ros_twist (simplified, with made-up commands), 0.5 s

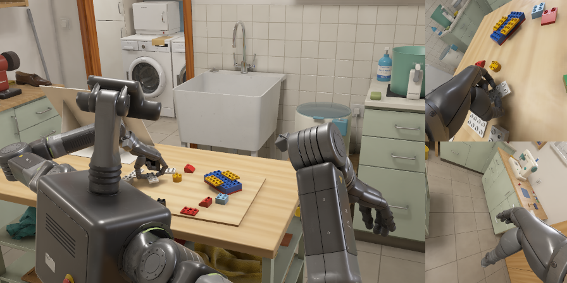R 329 -405 232, 0 0 -100, 98 -20 0, 96, tips 15 -12 123, 21 106 124, 4 106 125, -13 107 122, -28 104 102. L 422 407 24, 0 0 -100, -95 32 0, 15, tips 17 -25 107, 17 -67 108, 6 -44 64, -10 -41 57, -22 -41 52. Base. Camera -296 -776 687, 60 71 -36, 76 -65 -3

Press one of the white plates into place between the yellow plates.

right_twist: {linear: {x: 0.001, y: 0.000, z: 0.000}, angular: {x: 0.00, y: 0.00, z: 0.00}}
right_gripper: {position: 0.096}
right_thumb: {thumb_x: 0.000, thumb_y: 0.000, thumb_z: 0.000}
right_index: {index_x: 0.000, index_y: 0.000, index_z: 0.000}
right_middle: {middle_x: 0.000, middle_y: 0.000, middle_z: 0.000}
right_ring: {ring_x: 0.000, ring_y: 0.000, ring_z: 0.000}
right_little: {little_x: 0.000, little_y: 0.000, little_z: 0.000}
left_twist: {linear: {x: 0.125, y: -0.142, z: 0.082}, angular: {x: -0.01, y: 0.01, z: 0.17}}
left_gripper: {position: 0.001}
left_thumb: {thumb_x: 0.000, thumb_y: 0.000, thumb_z: 0.000}
left_index: {index_x: 0.000, index_y: 0.000, index_z: 0.000}
left_middle: {middle_x: 0.000, middle_y: -0.002, middle_z: 0.000}
left_ring: {ring_x: -0.002, ring_y: -0.002, ring_z: -0.001}
left_little: {little_x: -0.001, little_y: -0.002, little_z: -0.002}
cmd_vel: {linear: {x: 0.000, y: 0.000}, angular: {z: 0.000}}
